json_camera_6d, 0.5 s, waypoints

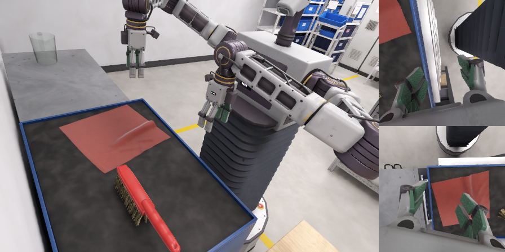R -200 -210 862, -16 80 58, 31 60 -74, 79. L 80 -18 790, -16 80 59, 67 -35 66, 79. Camera 1512, 16 -80 -58
{"right": {"position": [-0.200, -0.210, 0.862], "rotation": [0.939, -0.060, 0.339, 0.305, 0.602, -0.738], "gripper": 0.079}, "left": {"position": [0.080, -0.018, 0.790], "rotation": [-0.726, -0.495, 0.478, 0.670, -0.349, 0.655], "gripper": 0.079}}

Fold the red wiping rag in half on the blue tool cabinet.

{"right": {"position": [-0.215, -0.179, 0.897], "rotation": [0.986, 0.158, 0.050, -0.053, 0.585, -0.810], "gripper": 0.057}, "left": {"position": [0.013, -0.038, 0.805], "rotation": [-0.728, -0.498, 0.470, 0.665, -0.348, 0.661], "gripper": 0.057}}
